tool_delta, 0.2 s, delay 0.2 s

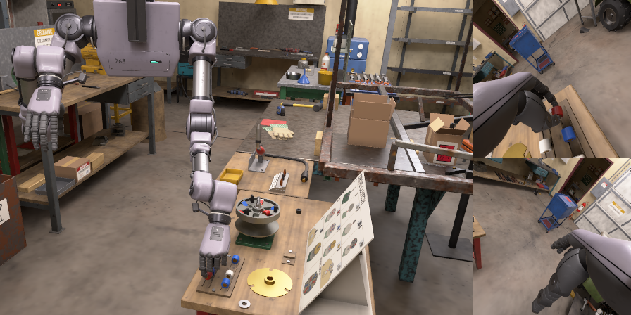R -473 378 1069, 0 100 0, 14 0 -99, 96, tips 15 -12 123, 26 105 124, 5 106 125, -16 106 122, -40 102 103. L -50 729 985, 0 100 0, 18 0 98, 4, tips 13 -32 124, 22 -59 125, 5 -44 65, -12 -41 57, -27 -39 53. Base. Camera 778, 1 36 93, 100 -4 0

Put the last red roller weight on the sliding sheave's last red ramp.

R500500500 L489545428500499487496t504489497i499511496m500499498r500499498l500499498 B500500500
